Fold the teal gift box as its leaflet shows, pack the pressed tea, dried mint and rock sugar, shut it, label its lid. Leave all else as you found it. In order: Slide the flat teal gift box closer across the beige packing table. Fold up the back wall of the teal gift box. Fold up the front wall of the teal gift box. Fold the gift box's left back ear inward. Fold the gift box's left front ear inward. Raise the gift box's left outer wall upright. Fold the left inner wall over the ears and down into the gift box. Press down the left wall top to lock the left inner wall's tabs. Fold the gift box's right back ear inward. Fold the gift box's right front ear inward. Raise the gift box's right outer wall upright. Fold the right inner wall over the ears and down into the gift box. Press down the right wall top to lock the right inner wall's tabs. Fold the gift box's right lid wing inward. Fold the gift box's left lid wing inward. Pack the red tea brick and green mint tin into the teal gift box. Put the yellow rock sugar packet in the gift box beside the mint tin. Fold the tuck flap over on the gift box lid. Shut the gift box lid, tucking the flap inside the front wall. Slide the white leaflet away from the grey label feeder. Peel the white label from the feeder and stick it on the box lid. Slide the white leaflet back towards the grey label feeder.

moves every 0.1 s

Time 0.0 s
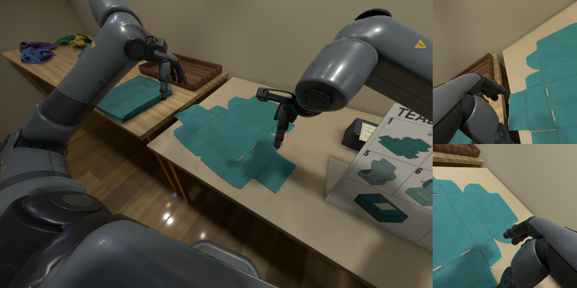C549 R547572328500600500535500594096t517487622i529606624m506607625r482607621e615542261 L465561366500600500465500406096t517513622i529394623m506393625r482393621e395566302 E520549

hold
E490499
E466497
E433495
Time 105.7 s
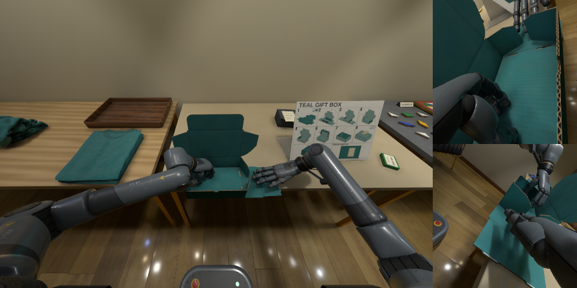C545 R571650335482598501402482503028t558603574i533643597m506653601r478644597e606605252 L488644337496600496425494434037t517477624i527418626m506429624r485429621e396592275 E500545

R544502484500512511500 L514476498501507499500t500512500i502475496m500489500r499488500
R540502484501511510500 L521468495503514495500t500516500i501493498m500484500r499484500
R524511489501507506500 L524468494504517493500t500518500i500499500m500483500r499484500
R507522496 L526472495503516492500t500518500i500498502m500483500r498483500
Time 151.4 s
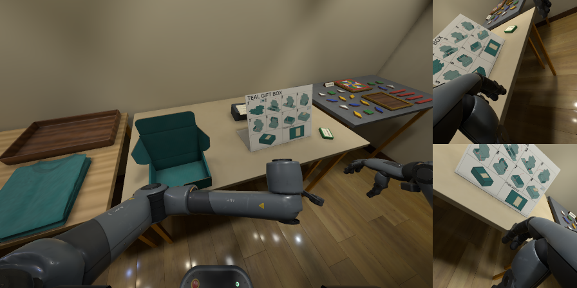C545 R631616318500600500491500600077t517499624i528593625m506593625r483594621e612595215 L556620315500600500449500414096t517513622i529395624m506393625r482393621e454600291 E500545

R500500500500501500500 B507499425
R501499499 L500500500 B508499422
B508499419
B508499416
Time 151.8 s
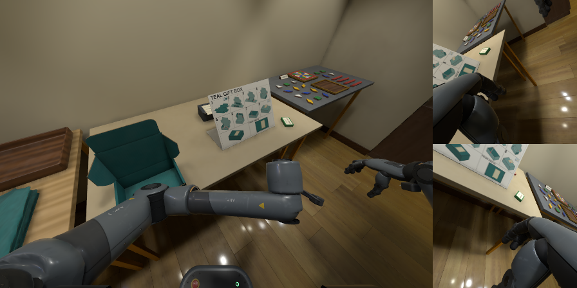C545 R631616318500600500492500600077t517499624i528593625m506593625r483594621e612595215 L556620315500600500449500414096t517513622i529395624m506393625r482393621e454600290 E500545

B508499415
B508499414
B508499415
B508499415
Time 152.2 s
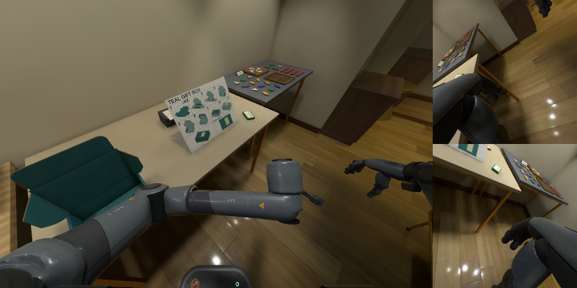C545 R631616318500600500492500600077t517499624i528593625m506593625r483594621e612595212 L556620315500600500449500414096t517513622i529395624m506393625r482393621e456600292 E500545

B508499416
B508499418
B508499420
R499500500 B507499423
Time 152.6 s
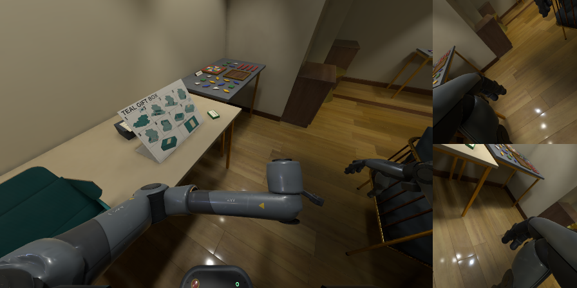C545 R631616318500600500492500600077t517499624i528593625m506593625r483594621e612595215 L556620315500600500449500414096t517513622i529395624m506393625r482393621e454600290 E500545

B507499427
B507499431
B506499436
B505499441
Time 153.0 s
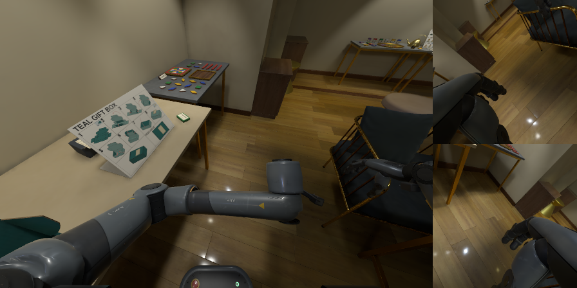C545 R631616318500600500492500600077t517499624i528593625m506593625r483594621e612595214 L556620315500600500449500414096t517513622i529395624m506393625r482393621e455600291 E500545

B505499447
B505499452
R499500501 B504499459
L499500501 B503499466
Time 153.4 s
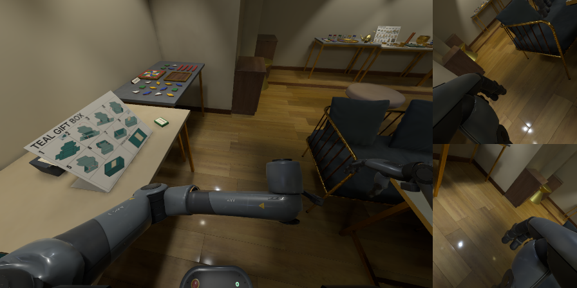C545 R631616318500600500492500600077t517499624i528593625m506593625r483594621e612595212 L556620315500600500449500414096t517513622i529395624m506393625r482393621e456600292 E500545

B502499473
R499499500 B502499480
L499500500 B501499487
R499500501500499499500 B500499494
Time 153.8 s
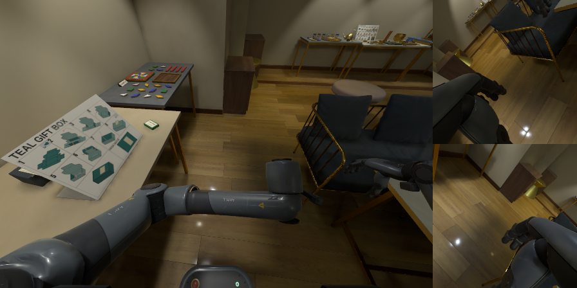C545 R631616318500600500492500600077t517499624i528593625m506593625r483594621e612595213 L555620315500600500449500414096t517513622i529395624m506393625r482393621e456600292 E500545

R499500501 B503499499
R499499500500500500500 B510499500
R500500501 L499500501 B518499501
B525500503
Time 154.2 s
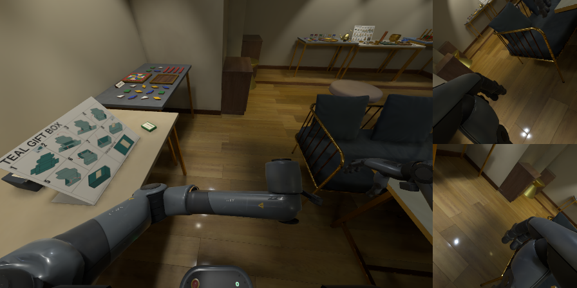C545 R631616319500600500492500600077t517499624i528593625m506593625r483594621e612595212 L555620316500600500449500414096t517513622i529395624m506393625r482393621e456600291 E500545

B533500506
B540500507
B546500506
B552501506
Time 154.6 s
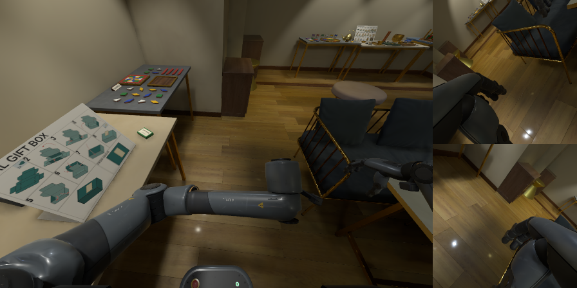C545 R631616319500600500492500600077t517499624i528593625m506593625r483594621e612595210 L555620316500600500449500414096t517513622i529395624m506393625r482393621e456600290 E500545

B558501506
B562501505
B565501504
B569501503
